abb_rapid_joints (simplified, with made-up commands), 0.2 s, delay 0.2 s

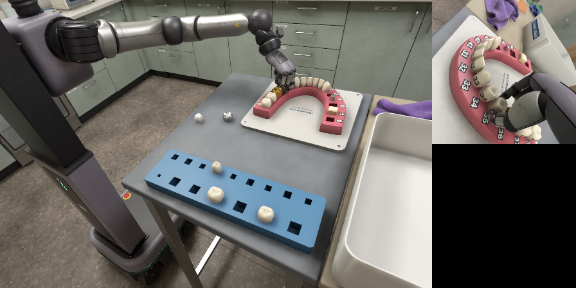R joints 77 13 -97 73 88 -65 30, 361 -627 53, 1 4 -100, -37 -93 -4, 11, tips 13 22 104, 13 54 106, 5 37 53, -9 36 47. Torso joints 774. Base. Camera -313 -862 477, 58 46 -67, 52 -84 -13
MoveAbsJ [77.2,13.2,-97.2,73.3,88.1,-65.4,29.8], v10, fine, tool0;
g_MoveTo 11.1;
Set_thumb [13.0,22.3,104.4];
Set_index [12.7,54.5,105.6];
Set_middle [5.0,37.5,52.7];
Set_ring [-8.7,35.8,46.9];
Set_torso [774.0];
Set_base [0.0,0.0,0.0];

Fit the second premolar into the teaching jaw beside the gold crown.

MoveAbsJ [77.3,13.4,-98.7,73.4,88.6,-66.9,29.4], v40, fine, tool0;
g_MoveTo 19.5;
Set_thumb [12.7,15.4,104.5];
Set_index [12.6,61.4,105.7];
Set_middle [5.0,37.5,53.6];
Set_ring [-8.7,35.3,47.9];
Set_torso [775.3];
Set_base [-0.1,0.1,0.0];
